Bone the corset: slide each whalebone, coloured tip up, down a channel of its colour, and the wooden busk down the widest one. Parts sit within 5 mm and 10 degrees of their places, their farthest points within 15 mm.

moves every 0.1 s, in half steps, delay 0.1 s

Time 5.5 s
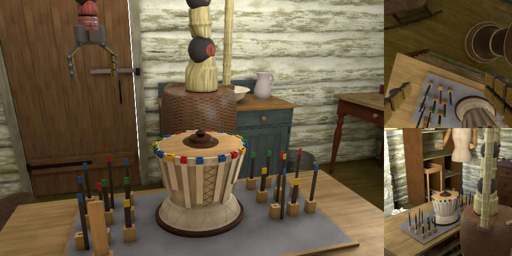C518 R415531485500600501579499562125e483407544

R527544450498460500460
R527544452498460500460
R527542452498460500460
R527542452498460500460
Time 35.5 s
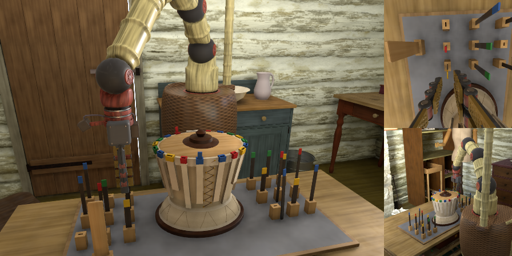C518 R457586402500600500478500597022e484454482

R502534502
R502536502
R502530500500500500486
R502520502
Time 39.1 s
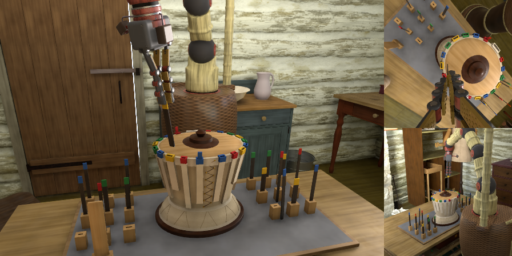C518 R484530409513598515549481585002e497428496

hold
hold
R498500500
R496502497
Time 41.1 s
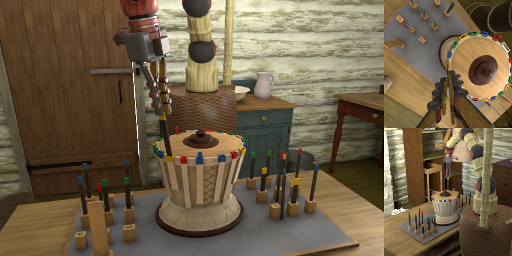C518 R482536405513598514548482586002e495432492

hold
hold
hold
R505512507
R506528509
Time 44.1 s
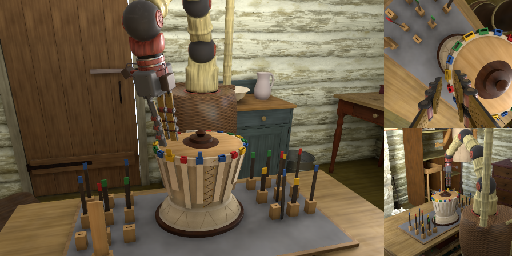C518 R484554408513598513547482587022e495437489

R440498532492474501500
R424496537489466502500
R420500541489464504500
R424508539491462505500
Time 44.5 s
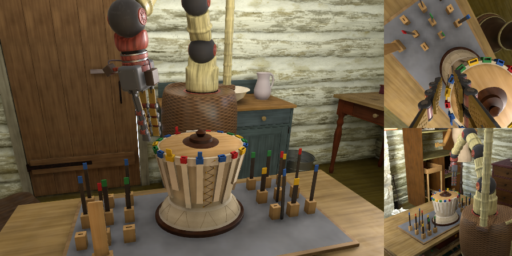C518 R468554415509599509525489596022e490432496

R437526536491462505500
R446544529491462505500
R459566525491462506500
R468576519491464506500
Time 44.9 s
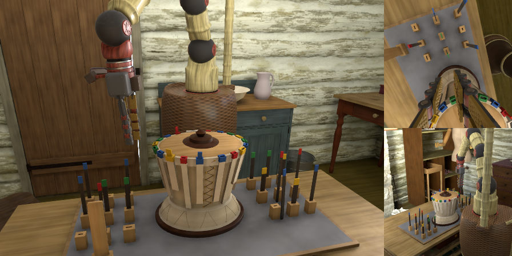C518 R457561421505600505502495600022e486433498

R477578516493468507500
R481570513493472507500
R490554510495482505500
R497536508498492502500
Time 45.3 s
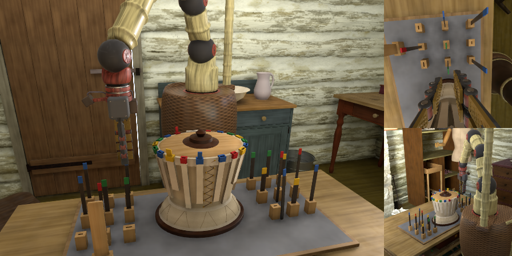C518 R452578423500600500480500598022e483438496

R499518504
hold
hold
hold
hold
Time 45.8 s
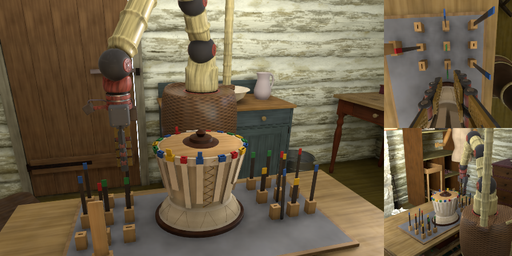C518 R452581423500600500478500598022e482441494

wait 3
R500504502500500500491
R502512502
R501528504
R500536502
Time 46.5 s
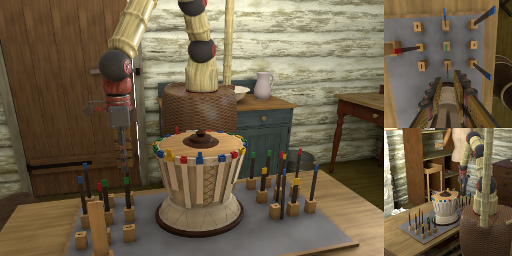C518 R452583423500600500478500598022e481442494

R500536502
R502526502498498502479
R501512504
R501504506
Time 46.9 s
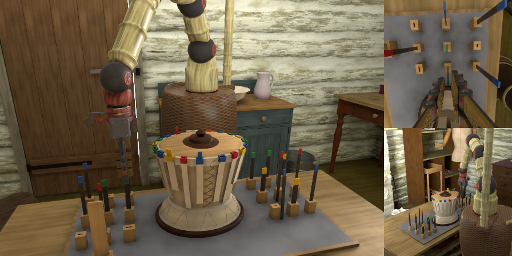C518 R452590423500600500478500597007e480446491

R501500504
hold
hold
R501500504
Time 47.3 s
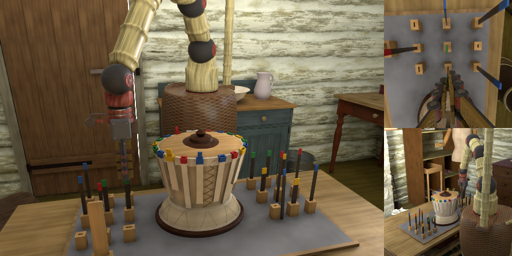C518 R452591423500600499477500597002e480447491

R501498504
R501494504
R501480504
R501462504
R502444502
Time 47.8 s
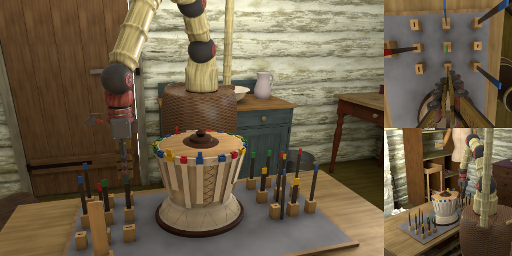C518 R452590423500600500477500597002e480446491

R502432502
R503416505500504500500
R509402506500508500500
R519392509500514502500
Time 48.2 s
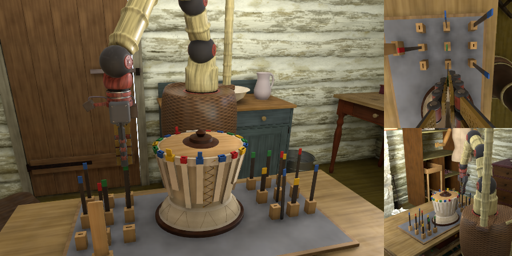C518 R452577423499600499478501598002e483438497

R526388513500520502500
R530386515497522504500
R528386515497522504500
R530388515498524502500
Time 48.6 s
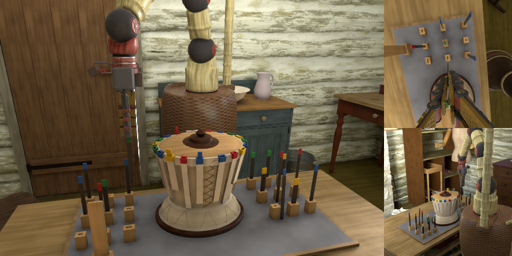C518 R457555425497600498491502600002e489425507

R530388515498524502500
R532390516498524502500
R541394519495524503500
R560410527495526503500
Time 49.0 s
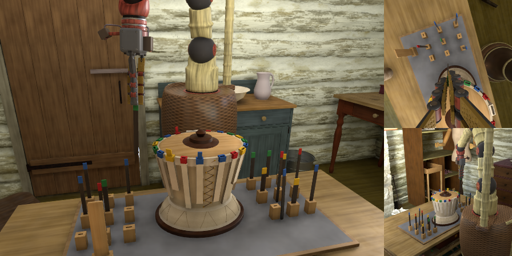C518 R463532428495600496507505600002e496415519

R579428534495526503500
R595454539496524501500
R603470540496524501500
R604480543496522499500
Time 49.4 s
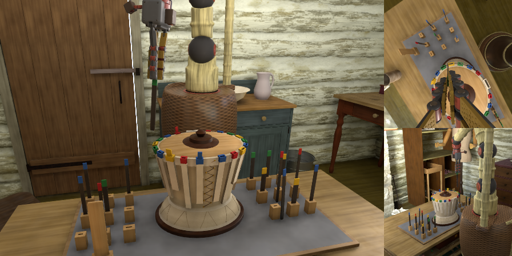C518 R481517435491599492527510596002e507406536

R604482543496522499500
R606486543496522499500
R606490543496522499500
R606496543496522499500
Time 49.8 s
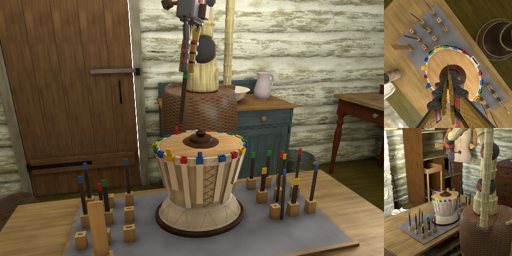C518 R500514442488599491540513591002e512404544

R606504543496522499500
R606514543496522499500
R603520540494522499500
R589528536494518499500
